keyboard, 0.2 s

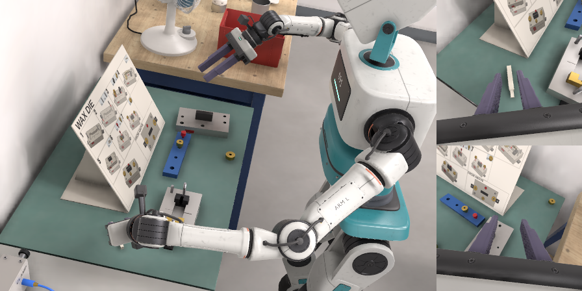R 81 974 1552, -73 64 -24, -31 0 95, 48. L -110 1080 973, -34 68 65, 89 0 46, 32. Base. Camera 1150, 8 63 77, 99 -13 0

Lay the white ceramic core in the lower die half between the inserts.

-
